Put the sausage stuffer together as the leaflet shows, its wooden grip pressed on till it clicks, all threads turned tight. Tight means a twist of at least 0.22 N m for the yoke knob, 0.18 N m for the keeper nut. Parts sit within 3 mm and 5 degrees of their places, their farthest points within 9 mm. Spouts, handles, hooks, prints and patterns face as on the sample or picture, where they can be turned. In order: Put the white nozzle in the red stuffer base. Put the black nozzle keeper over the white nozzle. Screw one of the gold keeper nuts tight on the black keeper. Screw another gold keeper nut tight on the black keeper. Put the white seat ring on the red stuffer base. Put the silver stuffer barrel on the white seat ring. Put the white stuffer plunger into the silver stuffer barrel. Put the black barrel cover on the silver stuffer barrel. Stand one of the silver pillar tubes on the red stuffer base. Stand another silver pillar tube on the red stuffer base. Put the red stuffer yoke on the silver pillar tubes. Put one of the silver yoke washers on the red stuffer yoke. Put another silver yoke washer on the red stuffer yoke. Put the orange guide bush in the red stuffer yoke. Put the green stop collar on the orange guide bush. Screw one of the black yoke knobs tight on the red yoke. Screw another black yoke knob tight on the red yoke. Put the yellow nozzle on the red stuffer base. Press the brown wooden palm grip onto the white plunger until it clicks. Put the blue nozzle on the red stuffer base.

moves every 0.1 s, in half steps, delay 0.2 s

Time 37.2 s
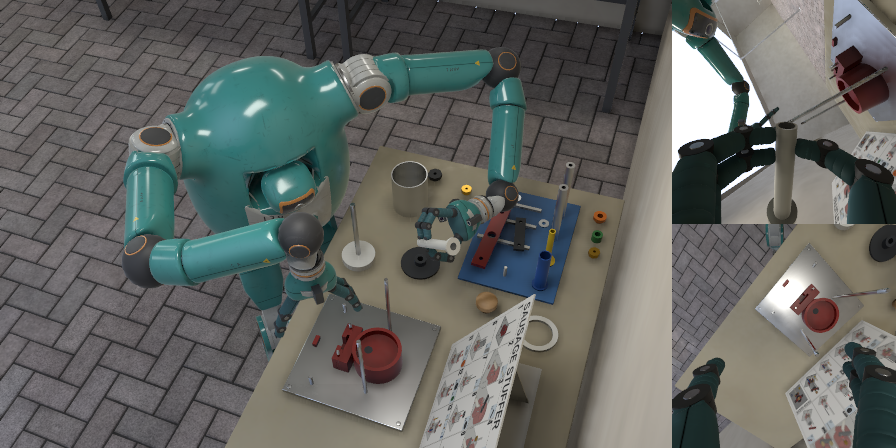C550 R468790438499600500592501539126t500425646i512574647m488574647e398755447 L517815496419488442531575441015t500518629i512486630m488486630e570787597

L445484494432542453500
L446484494431544459500
L446486494430546461500
L446486494429548463500
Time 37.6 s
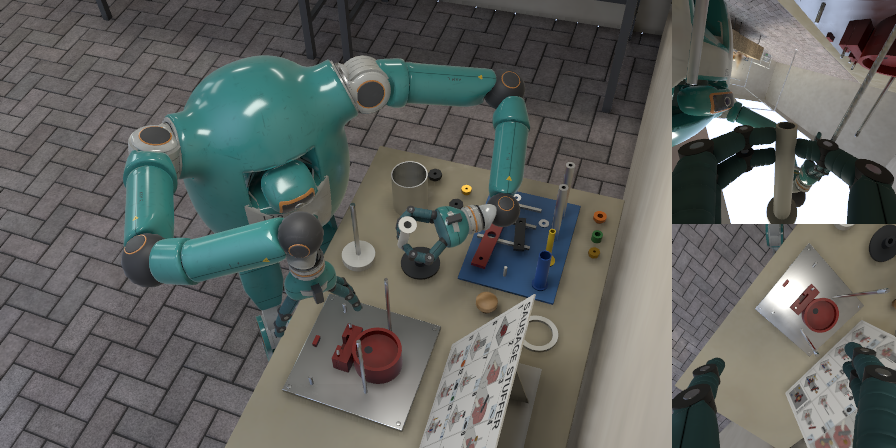C550 R468789438499600500592501540126t500425646i512574647m488574647e398755447 L505812496404499474526523406015t500518629i512486630m488486630e571793585

L451488495430550465500
L456492493430550470500
L459496492431552473500
L459498492431554473500e486494411
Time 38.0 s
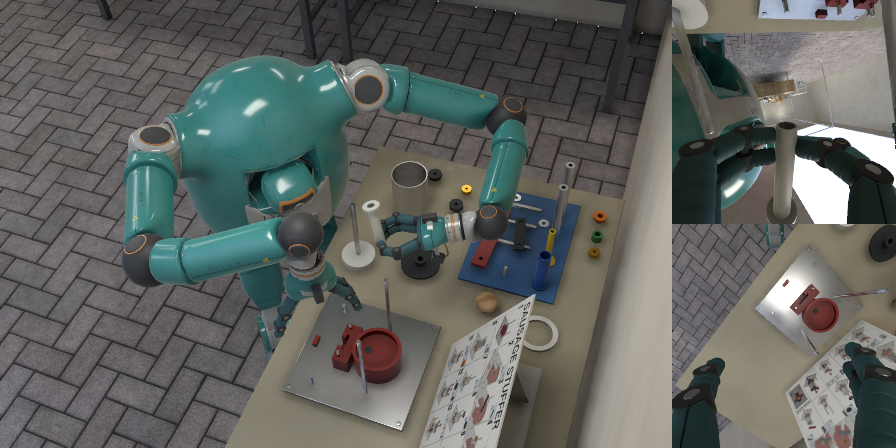C550 R468789438499600500592501540126t500425646i512574647m488574647e398755447 L494810496402520505488467406015t500518629i512486630m488486630e570798568

L460498490433556474500
L462500487433558476500
L465500484435560477500
L467504481437562478500
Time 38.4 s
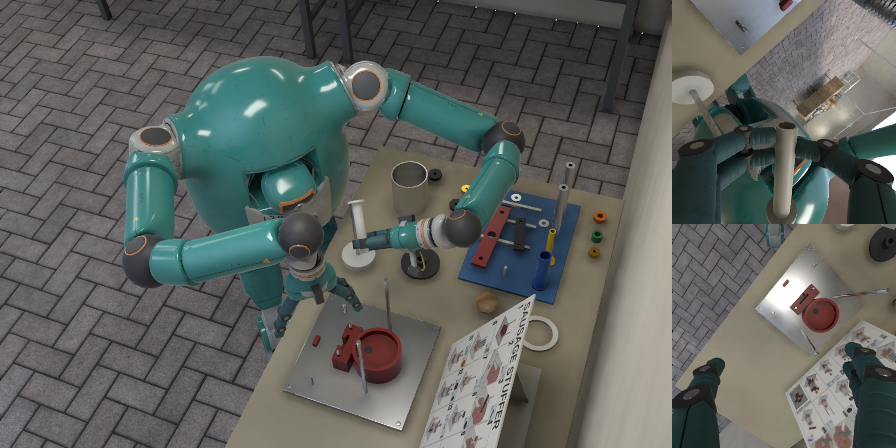C550 R468790437499600500592501539126t500425646i512574647m488574647e398755447 L485810495416547527447433448015t500518629i512486630m488486630e566798548

L468506479439566479500
L467508476440568480500
L467512472442570481500
L465516468447572481500e450466431
